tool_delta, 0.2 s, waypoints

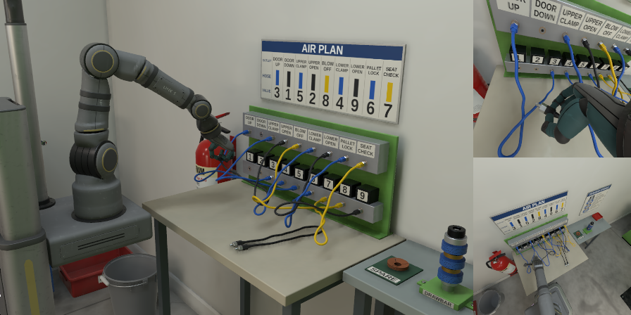R -56 428 1425, -25 90 36, 96 26 3, 1, tips 14 29 90, 16 48 91, 5 38 53. Base. Camera 1426, 0 28 96, 100 0 0

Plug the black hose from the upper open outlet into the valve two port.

R517510494497519537499t504522485i505479482m500500501
